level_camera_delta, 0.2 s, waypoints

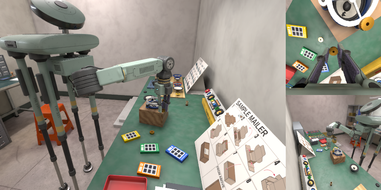R 102 387 710, 0 100 0, 83 0 55, 24. Base. Camera 533, -1 40 92, 100 2 0

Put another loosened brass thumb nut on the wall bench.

R505544477500545500495
